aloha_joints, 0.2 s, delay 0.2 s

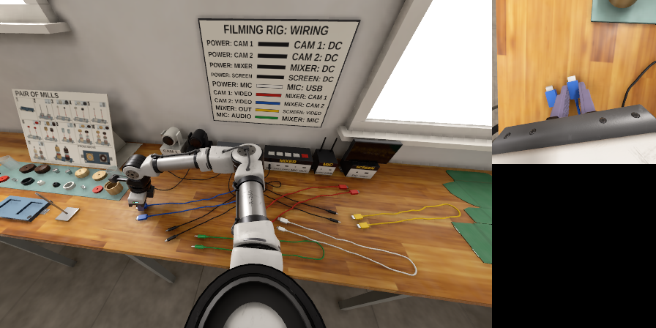R joints -1 88 -97 97 89 -64 -9, 560 474 872, -9 32 -94, 96 29 0, 19. Torso joints 667. Base. Camera 252 10 1462, 71 8 -70, 12 -99 0
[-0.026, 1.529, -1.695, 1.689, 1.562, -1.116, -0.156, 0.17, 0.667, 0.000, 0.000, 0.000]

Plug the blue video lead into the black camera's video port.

[-0.018, 1.600, -1.620, 1.705, 1.637, -1.183, -0.150, 0.00, 0.665, 0.000, 0.000, 0.000]
